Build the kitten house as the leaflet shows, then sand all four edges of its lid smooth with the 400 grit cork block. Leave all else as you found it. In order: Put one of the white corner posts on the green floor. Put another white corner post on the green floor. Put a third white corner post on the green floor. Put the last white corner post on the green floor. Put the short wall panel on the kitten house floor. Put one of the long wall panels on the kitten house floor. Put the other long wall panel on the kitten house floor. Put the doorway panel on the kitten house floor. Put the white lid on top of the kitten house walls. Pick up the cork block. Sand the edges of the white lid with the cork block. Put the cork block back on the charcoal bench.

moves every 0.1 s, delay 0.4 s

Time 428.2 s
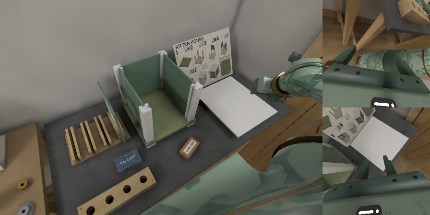C551 R592606355510580559598501483040e628564263 L416685204521562576591460507110e432588141 E470551

R500499501
R500499503500499500500
R499497507e503490509
R497496510500498499500e504484515
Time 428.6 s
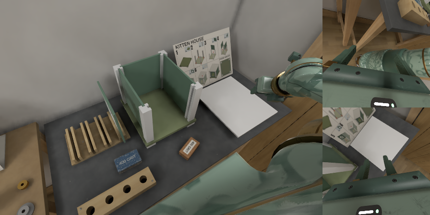C551 R592606355510580559598501483040e628564263 L416685204521562576591460507110e432588141 E470551

R495495514499496499500e504481519
R492494518499495500500e502479525
R486494521499495500500e501475531
R479495523499494501500e498473536
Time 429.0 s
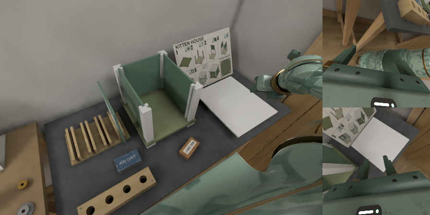C551 R591605357510580559599500484040e628562265 L416685204521562576591460507110e432588141 E470551

R472497526498493501500e494476541
R464499528498492501500e489479546
R456500529498491502500e482482551
R449502529499490501500e476488551
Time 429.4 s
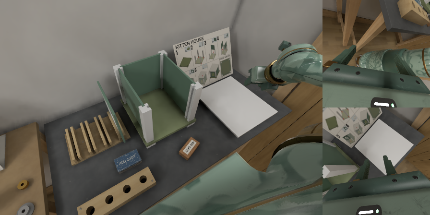C551 R586603365506581559600500491040e629552275 L416685204521562576591460507110e432588141 E470551

R443502529500490499500
R438501529501490498500
R434501527502490497500e457500550
R429500523503490496500e452505546
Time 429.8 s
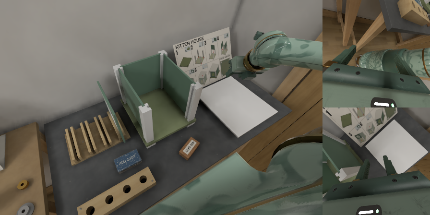C551 R569603377497583556600502504040e624543295 L416685204521562576591460507110e432588141 E470551

R424500518504490496500e447508542
R421501511504490497500e444509536
R418502504503490498500e442511530
R418502497503491500500e440512524
